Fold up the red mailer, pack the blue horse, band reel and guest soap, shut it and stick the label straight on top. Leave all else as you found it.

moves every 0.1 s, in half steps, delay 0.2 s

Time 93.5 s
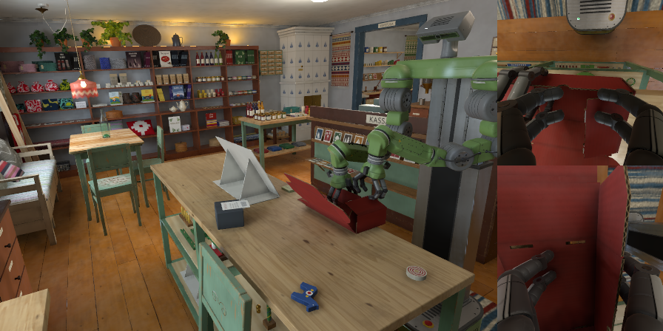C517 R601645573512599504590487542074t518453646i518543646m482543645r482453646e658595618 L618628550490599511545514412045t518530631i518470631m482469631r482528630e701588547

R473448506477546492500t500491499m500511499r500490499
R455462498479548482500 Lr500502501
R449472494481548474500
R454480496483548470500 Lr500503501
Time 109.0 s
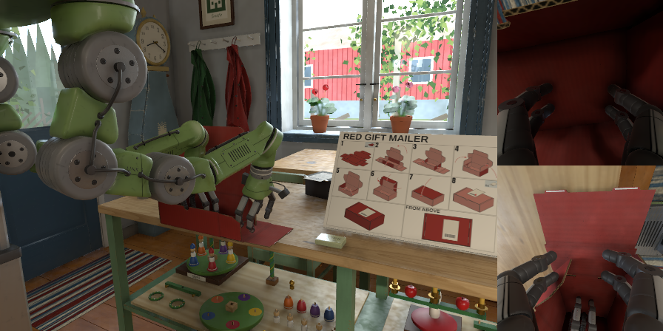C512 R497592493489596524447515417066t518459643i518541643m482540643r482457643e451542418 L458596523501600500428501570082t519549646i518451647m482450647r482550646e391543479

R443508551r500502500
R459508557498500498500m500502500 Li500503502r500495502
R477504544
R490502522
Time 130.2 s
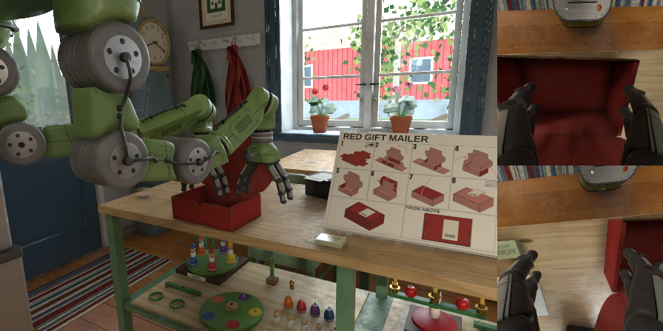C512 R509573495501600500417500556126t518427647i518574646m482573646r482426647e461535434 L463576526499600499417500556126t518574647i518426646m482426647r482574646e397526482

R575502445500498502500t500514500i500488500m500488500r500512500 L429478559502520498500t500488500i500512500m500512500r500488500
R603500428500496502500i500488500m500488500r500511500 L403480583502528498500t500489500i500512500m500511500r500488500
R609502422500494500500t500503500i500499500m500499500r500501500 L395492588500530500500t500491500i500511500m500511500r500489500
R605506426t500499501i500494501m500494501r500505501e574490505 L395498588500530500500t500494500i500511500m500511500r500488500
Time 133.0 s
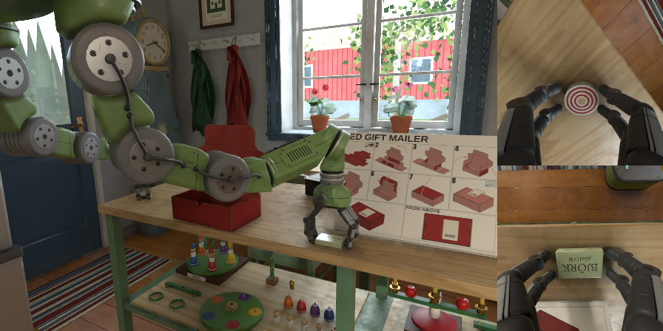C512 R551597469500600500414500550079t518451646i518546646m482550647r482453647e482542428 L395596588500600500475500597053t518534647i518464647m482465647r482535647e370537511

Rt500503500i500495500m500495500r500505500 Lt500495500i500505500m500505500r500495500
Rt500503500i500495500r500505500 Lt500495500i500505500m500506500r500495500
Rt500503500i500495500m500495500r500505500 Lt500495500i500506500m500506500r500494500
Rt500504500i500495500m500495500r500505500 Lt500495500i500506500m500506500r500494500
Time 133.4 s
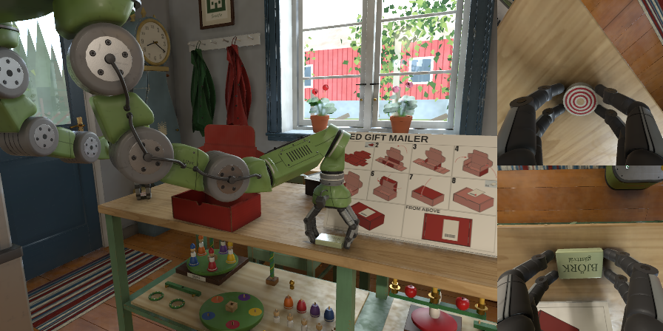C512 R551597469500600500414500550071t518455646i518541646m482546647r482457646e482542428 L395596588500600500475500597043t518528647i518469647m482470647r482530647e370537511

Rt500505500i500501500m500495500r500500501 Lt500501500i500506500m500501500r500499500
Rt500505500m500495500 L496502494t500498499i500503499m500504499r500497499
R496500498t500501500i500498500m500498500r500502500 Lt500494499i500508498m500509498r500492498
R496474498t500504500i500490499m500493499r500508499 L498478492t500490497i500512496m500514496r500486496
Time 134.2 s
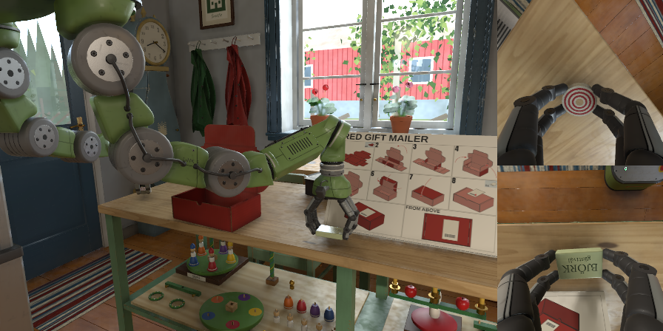C512 R551586469500600500414500550065t518458646i518539646m482541646r482459647e482538428 L396586587500600501479499598034t519524646i518474646m482472647r482527647e370536510

R436442531500468502500m500487499 L551448413498534500500m500515496
R403464551500454502500 L559476403498536500500
R385486562500448500500 L564492397498534500500
R377498566498446500500 L562502397498530500500
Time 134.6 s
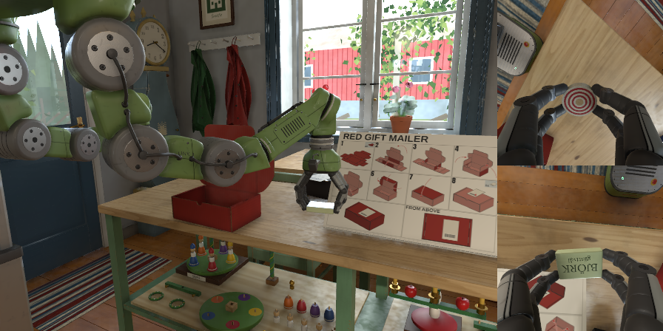C512 R540573475500600501406500533065t518458646i518539646m482541646r482459647e477535430 L406573571500600502501498600034t519524647i518474646m482472647r482527647e373534500

R377502566498446502500 L557502405498528500500
R381502570500446502500 L541502431498520500500
R385502576500446502500 L519502466
R387502580500446502500 L502502490498502500500
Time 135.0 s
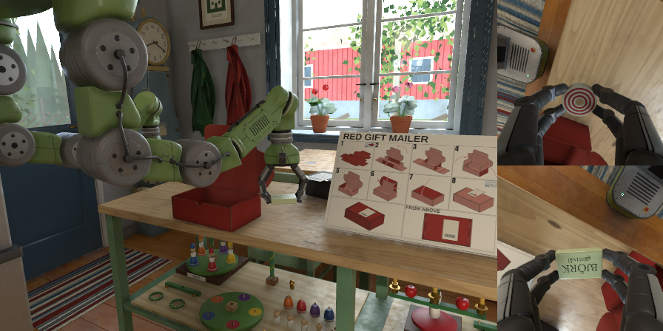C512 R518572488501600500400501499065t518458646i518539646m482541646r482459647e467536432 L417573554500600502519498598034t519524647i518474646m482472647r482527647e375536490

R387502580500446502500
R389502578500448502500 L496500496498500500500
R389498578502448502500 L496500494
R391498574502448502500
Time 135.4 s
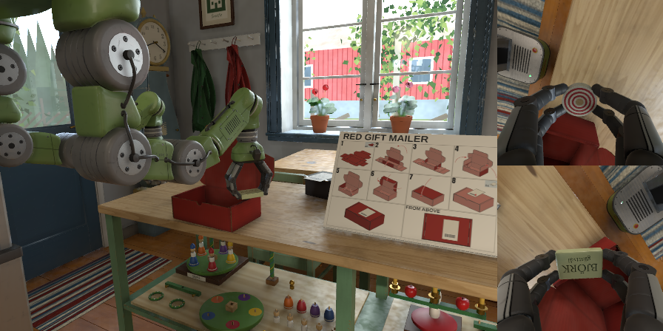C512 R496573505501600499408501461065t518458646i518539646m482541646r482459647e458536438 L419573553500600501521499598034t519524647i518474646m482472647r482527647e376536488

R393498572502448502500
R399500570500452500500
R405498565500454500500
R433498543502468502500
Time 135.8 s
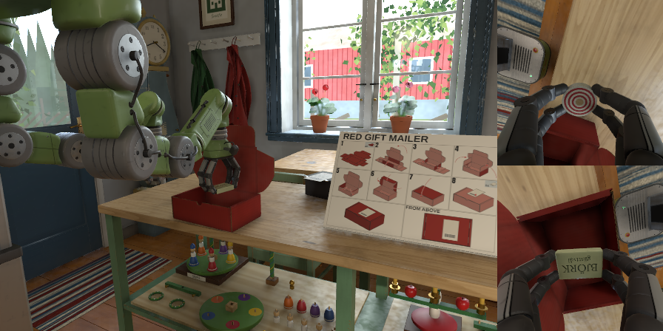C512 R471573524501600499432500426065t518458646i518539646m482541646r482459647e449535451 L419573552500600501521499598034t519524647i518474646m482472647r482527647e376536488

R472498514
hold
R502498490502500500500
hold
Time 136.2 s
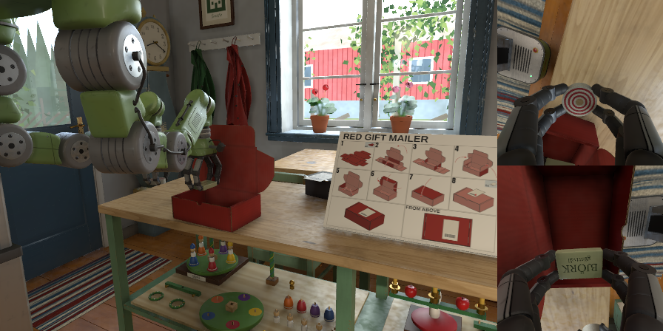C512 R462573531500600499444500417065t518458646i518539646m482541646r482459647e446533455 L418573553500600500521500598034t519524647i518474646m482472647r482527647e376536488

R498500492
R498532494
R498576494 L496500494
R498592492
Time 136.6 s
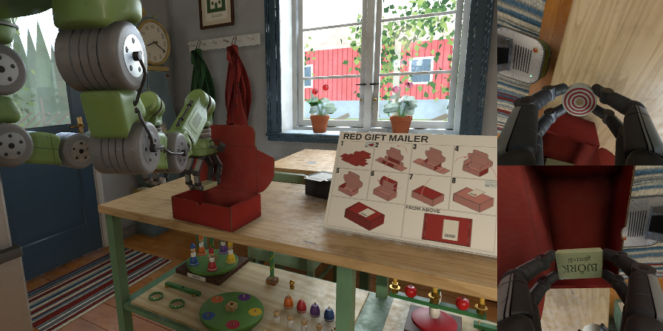C512 R462575531500600500444500417065t518458646i518539646m482541646r482459647e446535455 L418573552500600501521499598034t519524647i518474646m482472647r482527647e376536488

R498578494
R500558494
R498544494
R498528494
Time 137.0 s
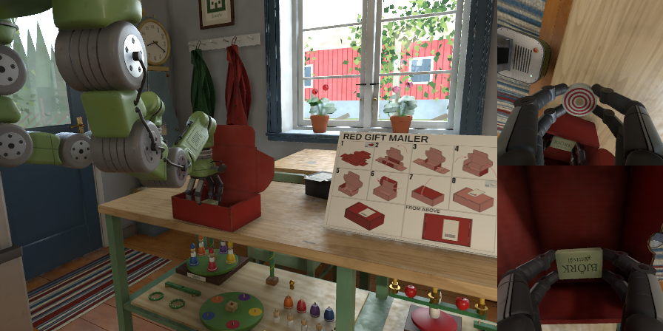C512 R462591531500600500444500417065t518458646i518539646m482541646r482459647e446543453 L418573552500600501521499598034t519524647i518474646m482472647r482527647e375536488

hold
hold
hold
hold
hold
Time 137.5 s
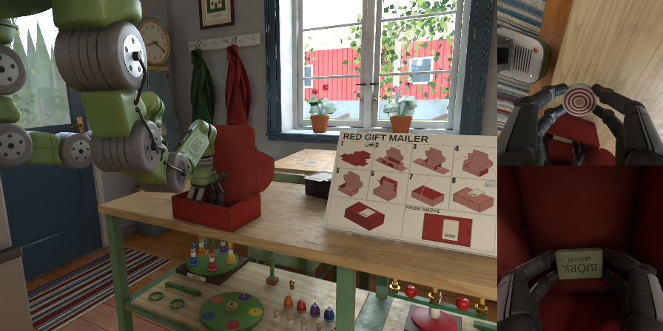C512 R463596531500600500444500417065t518458646i518539646m482541646r482459647e446545452 L418573552500600500521499598034t519524647i518474646m482472647r482527647e375536488

R498498492
R498498490
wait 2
Ri500486498m500488499r500514498
R498498496t500504500i500493500m500494500r500507500
Rt500499500i500500501m500500501r500500501
R498496494i500501500m500501500r500499500
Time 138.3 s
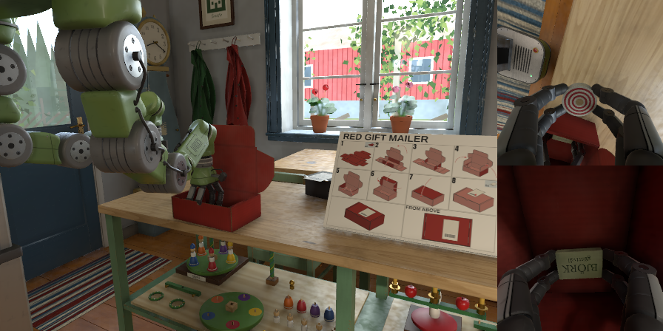C512 R463596530500600500444500417065t518458646i518540646m482541646r482459647e446545452 L418573552500600500521499598034t519524647i518474646m482472647r482527647e375536488

R498494494t500498500i500501500m500501500r500498500
R498494494t500498500i500502499m500502499r500498499
R498488494t500497500i500503500m500503500r500497500
R498456494t500495500i500507500m500506500r500494500
R498426494t500496500 L506500492500502500500
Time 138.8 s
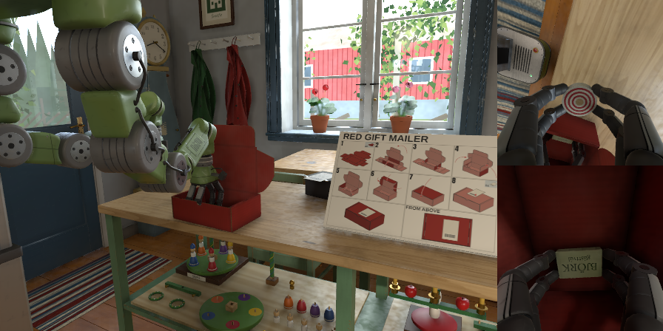C512 R463595530500600500444500417070t518456647i518542647m482543647r482457647e446545452 L418573552500600500521499598034t519524647i518474646m482472647r482527647e375536488

R496418494e512468530 L542500473500512500500e534486517
R502430488e512480532 L585500451500522500500e552476511
R530444468i500501500 L607500440502526500500
R561458445498502502500 L611500438502526500500
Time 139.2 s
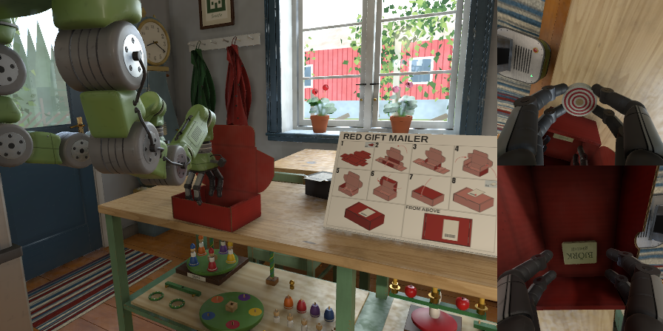C512 R462582530500600501444501417080t518451647i518548647m482548647r482452647e446541453 L422573551500600500525500597034t519524647i518474646m482472647r482527647e377535488

R581476427 L609500440500526500500t499491497i501512497m501515496r501485496
R589490419498502500500 L603498442500526498500
R593498417 L595498445500524498500
R591498417500502500500 L583500451500522498500
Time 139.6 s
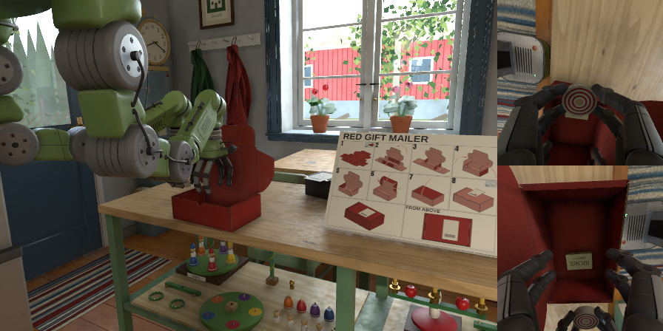C512 R474573521500600501443500418081t518451647i518548647m482549647r482451647e451538449 L445573539499600501543500590034t519524647i518474646m482472647r482527647e388531486

R591500417498502498500 L548498469500514498500
R587500421 L512498486
R581500425 Lt500492498i501510498m501513497r501487497
R571498433498502498500 Lt500494498i501507499m501510498r501490497
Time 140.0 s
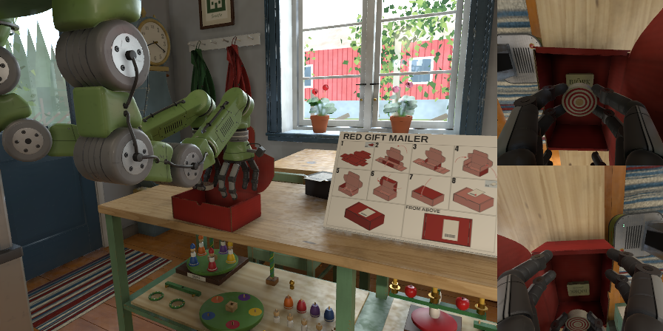C512 R496573503499600501442500419081t518451647i518548647m482549647r482451647e458538437 L463573530500600501556499583034t518524646i518474646m482471647r482527647e399528485

R541500457 Li501508499m501510498r501490497
R512500482 Li501508498m501511497r501490497
Li501509498m501512497r501490497
R494498498
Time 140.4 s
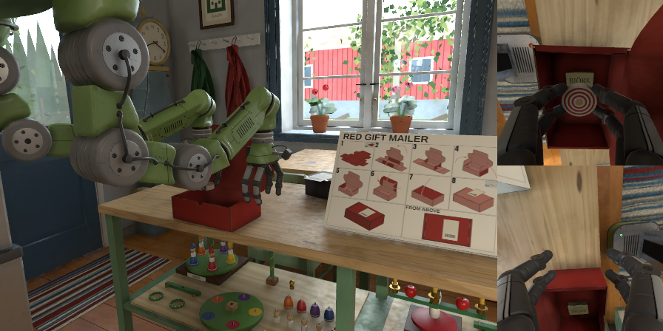C512 R509573492500600500441500419081t518451647i518548647m482549647r482451647e462538433 L463573530500600501556499583035t518524646i518473647m482471647r482527646e398529485

hold
hold
R494498494 L494500496
R492498496 L492500498
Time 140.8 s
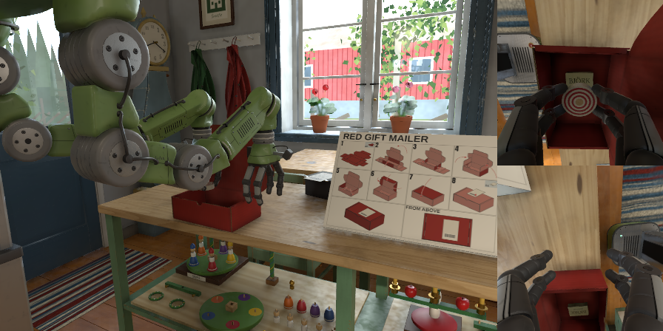C512 R509573492500600500441500419081t518451647i518548647m482549647r482451647e462538433 L463573530500600501556499583035t518524646i518473647m482471647r482527646e398529485

R494498496
Re506462510 Li501508498m501511497r501490498
Re506462510 Li501508498m501511497r501490498
Li501508498m501511497r501490498
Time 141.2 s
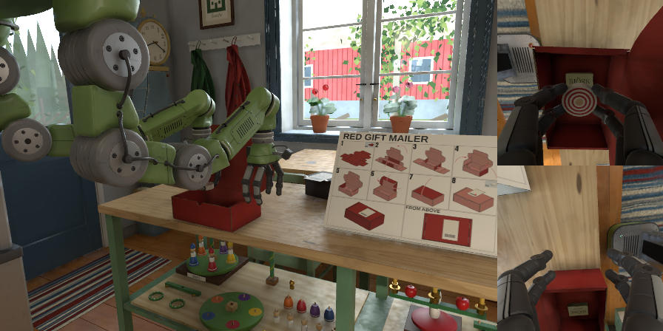C512 R509573492500600500441500419081t518451647i518548647m482549647r482451647e461538433 L463573530500600501556499583035t518524646i518473647m482471647r482527646e398529485

R494498494 L494516494i501508498m501511498r501490498
L494554496i501508498m501511498r501490498
L494578496i501508498m501511498r501489498
L494572498i501509498m501512497r501489497
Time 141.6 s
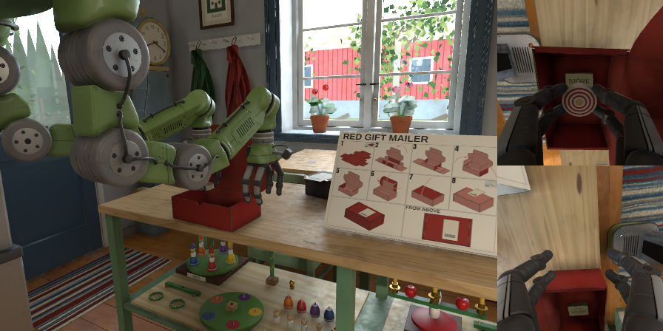C512 R509572492500600500441500419081t518451647i518548647m482549647r482451647e461538433 L463574530500600501556499583035t518524646i518474647m482471647r482527646e398529485

L494554498t500492498i501511498m501514497r501487497
L494540496t500491497i501512497m501515496r501486496
L494526494i501513497m501516496r501486496
L494512494i501512496m501516496r501485496
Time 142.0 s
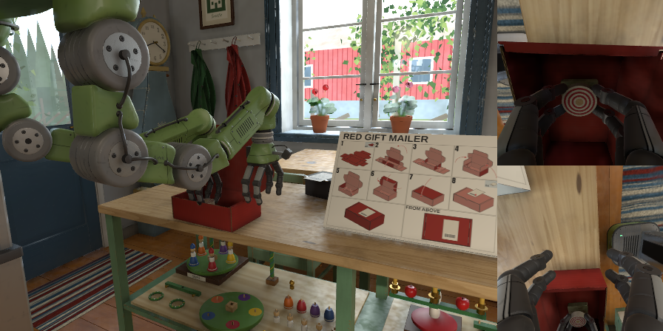C512 R509572492500600500441500419081t518451647i518548647m482549647r482451647e461538433 L463588531500600501556500583035t518524646i518474647m482471647r482527647e397536484

Li501513496m501515496r501486496
Li501512496m501515496r501486496
Li501512497m501515496r501486496
R506500474500506500500t500505500i500495500m500495500r500505500 Lt500495498i501507498m501508498r501492498
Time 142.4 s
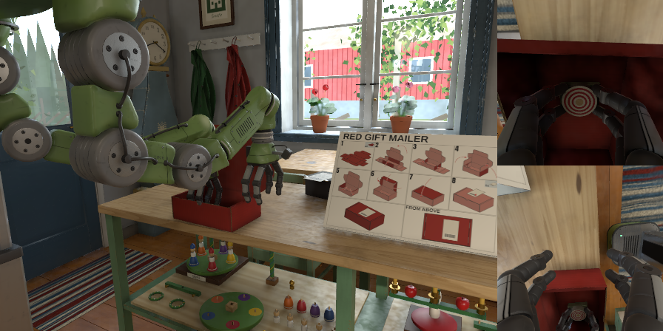C512 R509572492500600500441500419081t518451647i518548647m482549647r482451647e461538433 L462592530500600501556499583034t519524646i518474646m482472647r482527646e396538484

R529500428500518500500t500511500i500490500m500490500r500510500 Lt500499500i500501500m500501500r500499500
R552500393500530500500t500512500i500488500m500488500r500512500 L496498496t500501500i500499500m500499500r500501500
R570500389500534500500t500509500i500488500m500488500r500512500 Lt500502500i500499500m500499500r500501500
R582500399500534500500t500510500i500488500m500488500r500512500 L496496496t500502500i500498500m500498500r500502500
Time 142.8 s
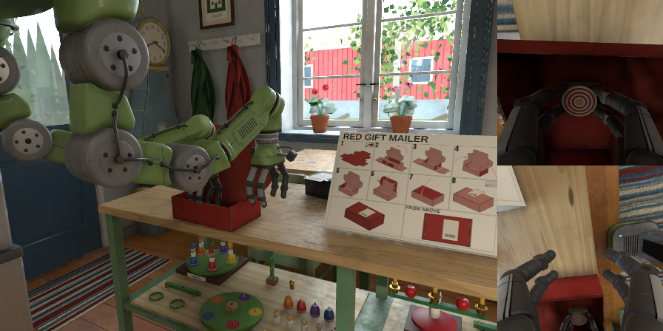C512 R513572483500600500434500425068t518458647i518542647m482543647r482457647e461538430 L462592531500600501556499583036t519525646i518473647m482471647r482528647e396538484

R585500405500534500500t500502500i500497500m500497500r500503500 L496494498t500502500i500497500m500498500r500502500
R578500401500534500500t500507499i500492498m500492498r500508498 L496476498t500509500i500491500m500492500r500508500
R566500391500534498500t500503500i500496500m500496500r500504500 L494444496t500514500i500487500m500488500r500513500
R554500381500534498500t500502500i500497500m500497500r500503500 L490428496500496500500t500518500i500484500m500484500r500517500
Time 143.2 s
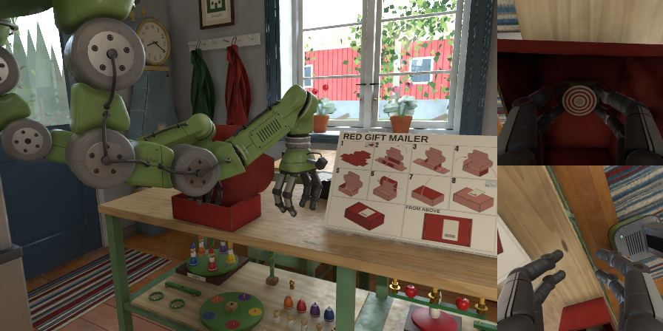C512 R533573459499600500416499446048t518467647i518532647m482532647r482468647e468537420 L463589531500600501556499583044t519529646i518469647m482467647r482531647e397537484

R544498377500534498500t500505499i500493499m500493499r500508499 L480440502500488500500t500518500i500482500m500482500r500518500
R540498375500534498500t500501500i500499500m500499500r500501500 L474456506498482500500t500517501i500483500m500483500r500517500
R534498374498534500500t500504499i500495499m500495499r500505499 L472464510498480502500t500511500m500490499
R534500376498534500500t500500501i500503501m500502501r500497501 L466470515500476502500
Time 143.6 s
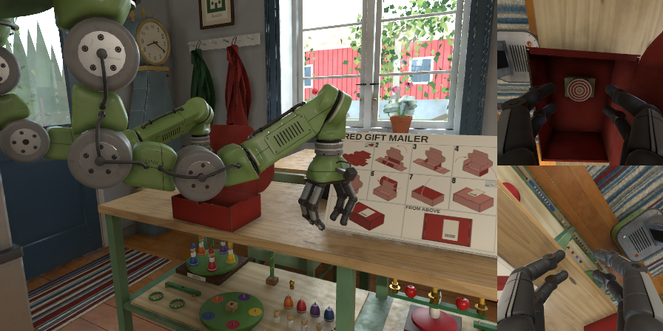C512 R543573437500600501406500465038t518472646i518526646m482526646r482474646e471537414 L461578531501600501551499586080t519548646i518452647m482450647r482549647e396532484

R536500381498532498500m500502501 L454488519500470500500
R540500387500532498500i500503501 L444498523500464500500
R544498395500530500500 L438500527500462500500
R537498421498522500500 L438500527500462500500
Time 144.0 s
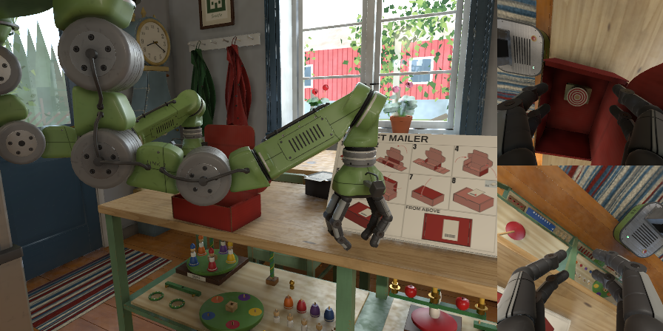C512 R553573408500600501400500492039t518473647i518527647m482527647r482473647e478536403 L452573536500600501530499595097t519556646i518444647m482443646r482557647e391529485

R519498460498512498500 L440502527500462500500
L440502529500462500500
L440502529498462500500
L427502533498454500500
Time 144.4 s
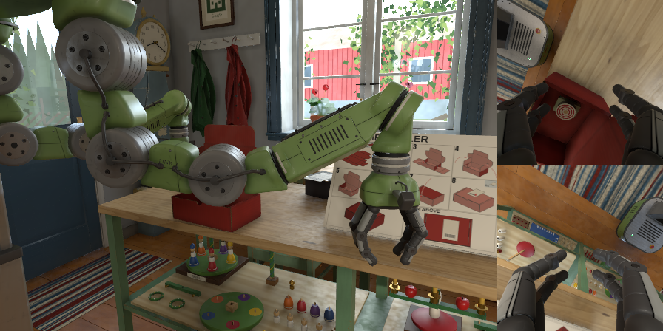C512 R559573397500600501400500503039t518472647i518528647m482527647r482472647e484535399 L441573542501600501505499600097t519556646i518444647m482443646r482557647e386530486

L407502545500438500500
L393500560500426500500e475498542
L395500572500424500500
L403500579500424500500
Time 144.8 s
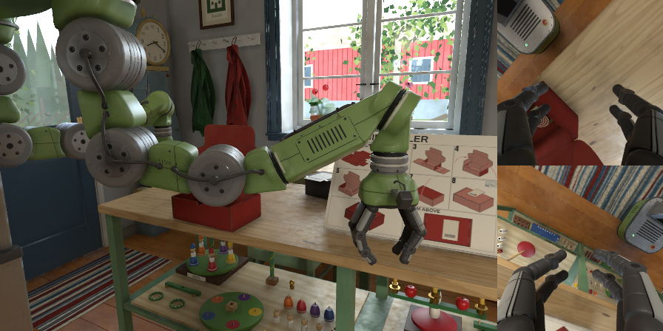C512 R558573397500600500400500503039t518472647i518528647m482527647r482472647e484535399 L422573553501600500459500591097t519556646i518444647m482443646r482557647e376529489

L407502583500424502500
L411502585500426502500
L413500583502428500500
L431498563502444500500
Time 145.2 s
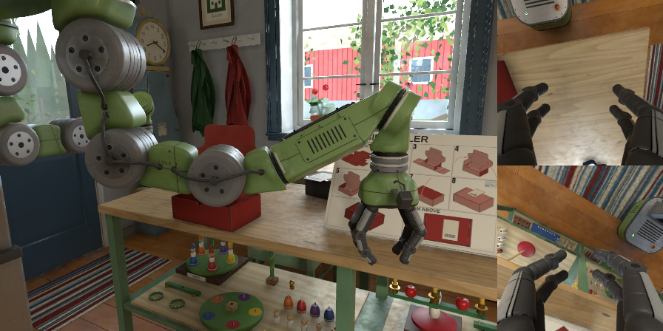C512 R558573398500600500400500503039t518472647i518528647m482527647r482472647e484535399 L403573572500600499417500555097t519556646i518444647m482443646r482557647e371525499

L462498529502470500500
hold
hold
hold
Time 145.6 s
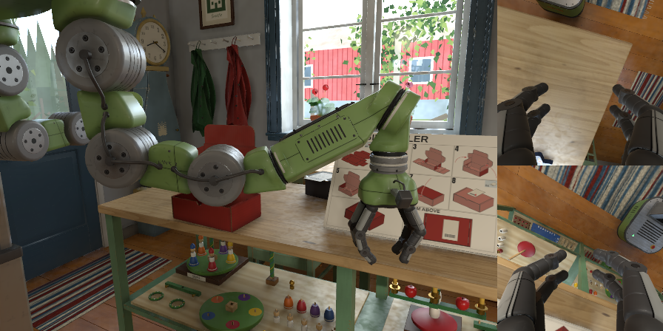C512 R558572398500600500400500503039t518472647i518528647m482527647r482472647e484535399 L394573581501600500405501532097t519556646i518444647m482443646r482557647e368522505

L498502496
hold
R496500502
hold
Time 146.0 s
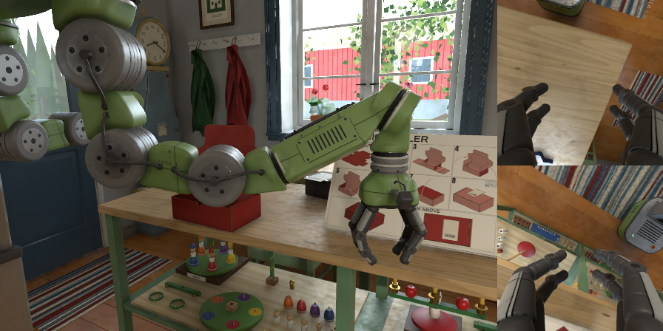C512 R558573397500600500400500503039t518472647i518528647m482527647r482472647e484535399 L394572581500600500405500532097t519556646i518444647m482443646r482557647e368523504

R496500500
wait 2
B502500500
B510499500
B521497500
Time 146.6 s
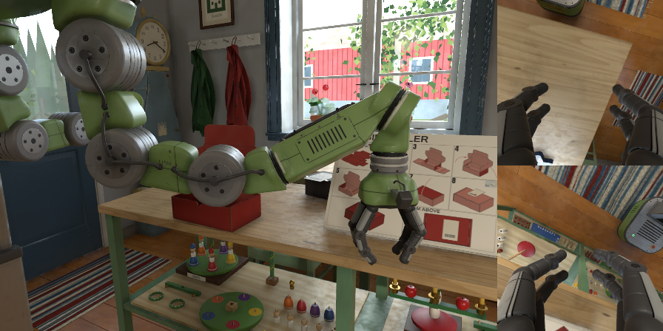C512 R558573398500600500400500503039t518472647i518528647m482527647r482472647e484535399 L394572581500600501405500532097t519556646i518444647m482443646r482557647e368523504

R500502504 B532495500
B540494499
B545494499
B546494499
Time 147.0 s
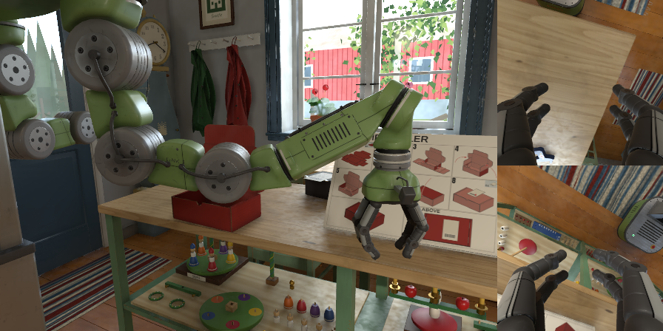C512 R563572403500600501400500503039t518472647i518528647m482527647r482472647e489535405 L398572586501600501405500532097t519556646i518444647m482443646r482557647e373522511

B543494500
B537495500
B528496500
B517498499
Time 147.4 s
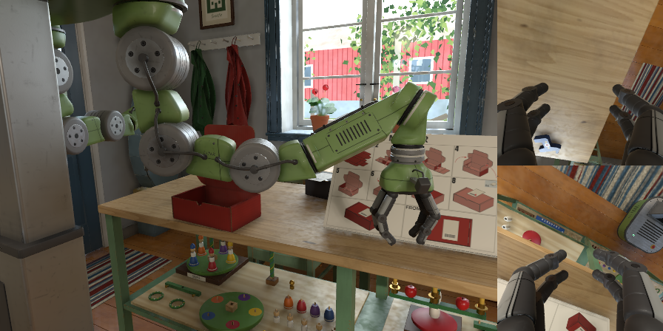C512 R577573421500600500400500503039t518472647i518528647m482527647r482472647e503535423 L413573604500600500405500532097t519556646i518444647m482443646r482557647e388523528

hold
hold
L492500490
hold
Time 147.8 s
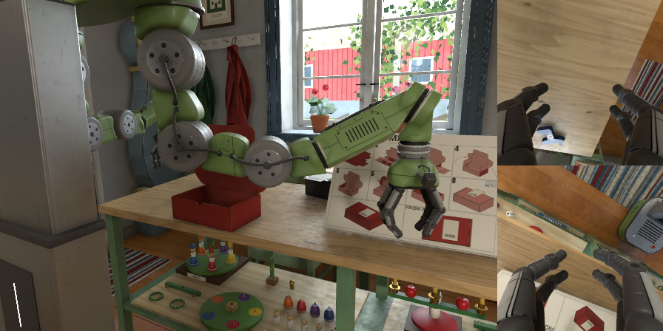C512 R581573425500600500400500503039t518472647i518528647m482527647r482472647e506535426 L418573609500600500405500533097t519556646i518444647m482443646r482557647e391523532

hold
hold
hold
hold
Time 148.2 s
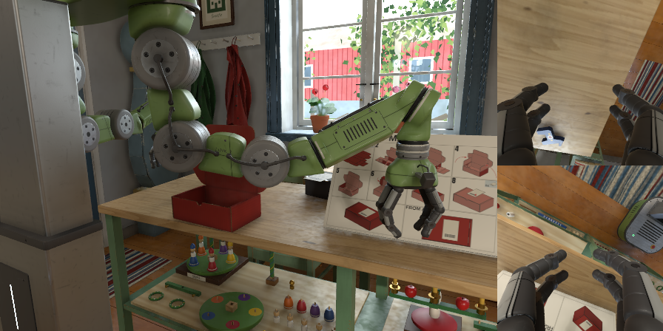C512 R580573424500600500400500503039t518472647i518528647m482527647r482472647e506535426 L416572607500600501405500532097t519556646i518444647m482443646r482557647e391523532

hold
hold
L520500516518494496500t500496500i500500499m500502500
L547504539538488493500t500489500i500506499m500508500r500495499
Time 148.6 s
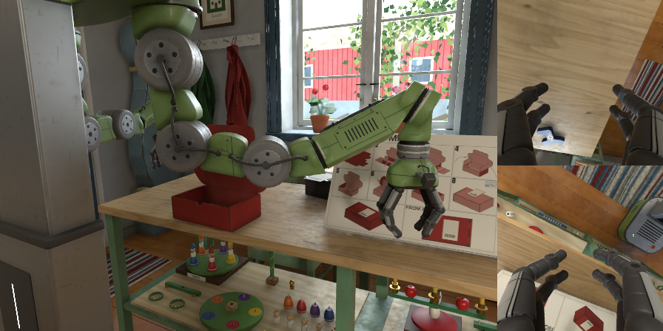C512 R581573425500600500400500503039t518472647i518528647m482527647r482472647e506535426 L417572608500600501405500532097t519556646i518444647m482443646r482557647e391523532

L559506549546486491500t500485500i500512500m500513500r500489499
R496500500 L559508549546486491500t500490500i500513500m500513500r500489499
L561508551548484491500i500513500m500513500r500487500
L561512553548484491500i500512500m500512500r500487500
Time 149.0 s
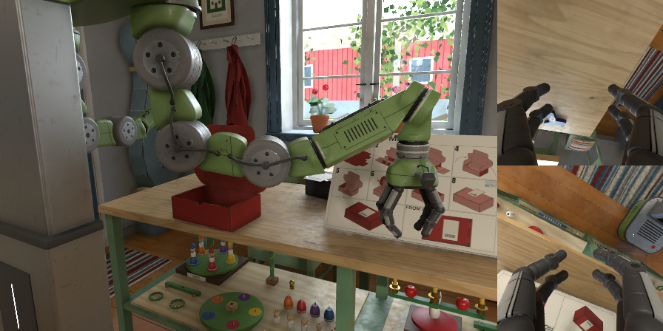C512 R581573425500600500400500503039t518472647i518528647m482527647r482472647e506535426 L425573616503598521403498526082t519547647i518449646m482450646r482553646e393529529

L561516557548486491500t500498500i500505500m500505500r500488500
L561522559546488491500t500495500i500505500m500505500r500495500
L561526559542488491500i500503500r500496500
L555528555536490493500t500495500
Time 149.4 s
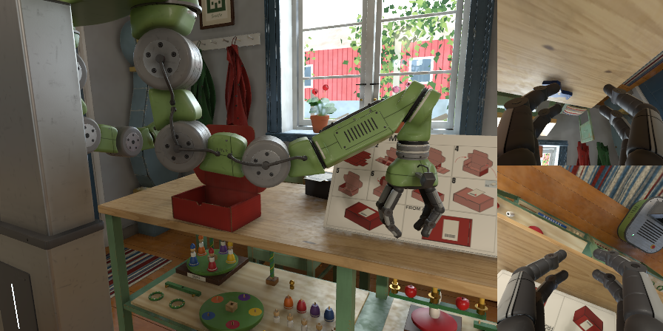C512 R580573425500600500400500503039t518472647i518528647m482527647r482472647e506535426 L438575629505585552401497513064t519542647i518462646m482463646r482538646e398536526

L547530549526494494500t500499500i500501500m500501500r500499500
L539534541518496496500t500496499i500506499m500506499r500494499
L525542534t500498500i500501500m500500501r500500501
L516552526t500497500i500504500m500504500r500496500
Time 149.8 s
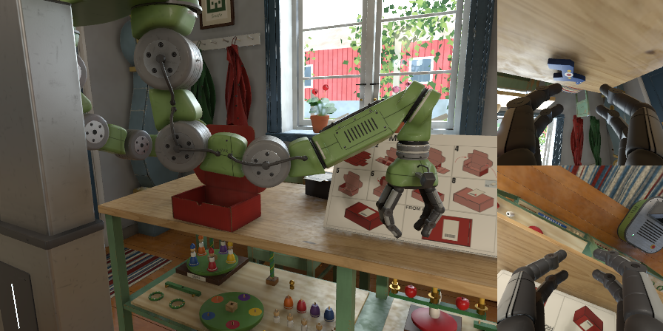C512 R581573425500600500400500503039t518472647i518528647m482527647r482472647e506535426 L451580642503570571400499506056t519537647i518465646m482465646r482535646e405538529

L504548512502500498500t500499501i500498501m500498501r500502501
L496536498
L492520490
hold
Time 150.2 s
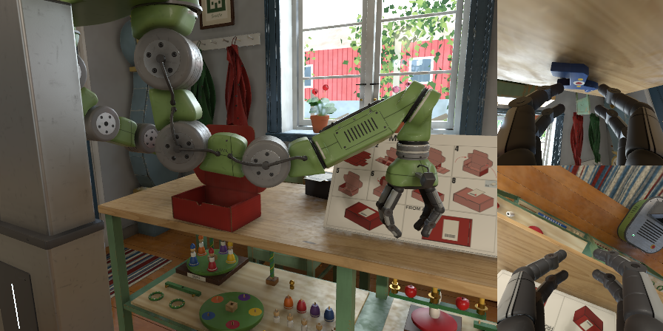C512 R581573425500600500400500503039t518472647i518528647m482527647r482472647e506535426 L456590649503567574400500504050t519534646i518468646m482468646r482532646e410534535

hold
hold
Lt500497500i500503500m500503500r500497500
Lt500491500i500509500m500509500r500491500
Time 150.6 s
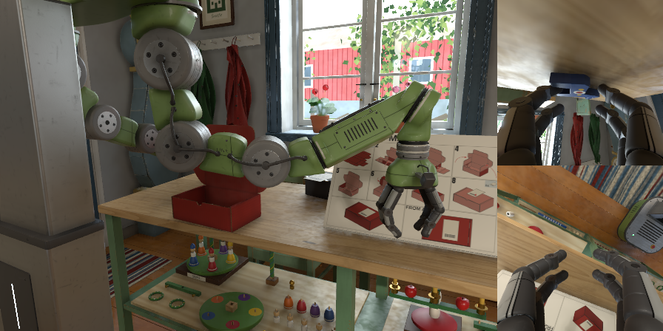C512 R580573425500600500400500503039t518472647i518528647m482527647r482472647e506535426 L456593649503567574400500504052t519534647i518466647m482467647r482534647e410534536

Lt500487500i500512500m500512500r500488500
Lt500487500i500513500m500513500r500487500
Lt500495500m500508500
Lt500495498i500507498m500507498r500493498
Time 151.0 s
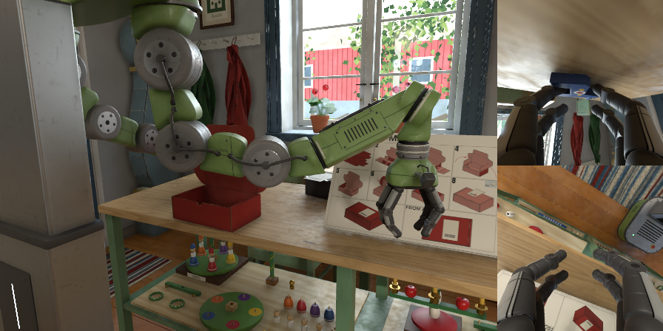C512 R581573425500600500400500503039t518472647i518528647m482527647r482472647e506535426 L456593649503567574400500504033t519524647i518475647m482475647r482525647e410534536

Lt500491497i500512496m500512496r500489496
Lt500488496i500514495m500514495r500487495
Lt500490497
Lm500505498
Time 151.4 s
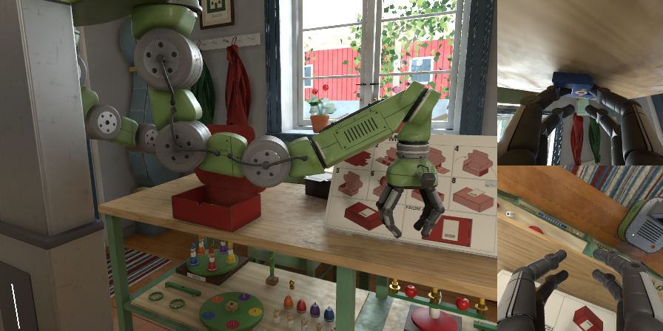C512 R581573425500600500400500503039t518472647i518528647m482527647r482472647e506535426 L456593649503567574400500504021t519518646i518481646m482489644r482511644e410534536

L488498490
L480498480r500499500
L471500466
L463500453500500500500
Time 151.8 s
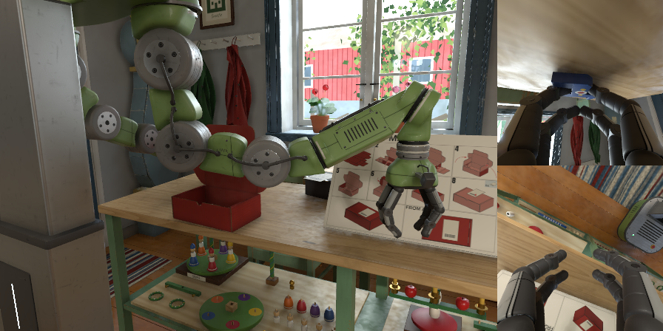C512 R581573425500600500400500503039t518472647i518528647m482527647r482472647e506535426 L455593648503567574400500504021t519518646i518481646m482493642r482507642e409536534

L455500445496500500500
L445500435488500500500
L437502427482500502500
L431504421476500502500
